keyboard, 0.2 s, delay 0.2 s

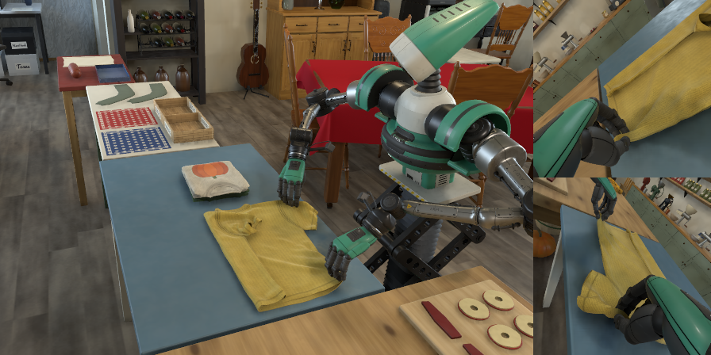R 129 753 1302, 3 99 -12, -29 -10 -95, 0, tips 16 44 121, 21 58 125, 5 60 124, -13 56 122, -28 58 109. L 220 759 961, -12 99 -5, 92 13 37, 0, tips 16 -45 122, 21 -59 125, 5 -58 124, -12 -56 122, -28 -58 109. Base. Camera 1596, 2 46 89, 100 -4 0

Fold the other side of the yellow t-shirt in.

-
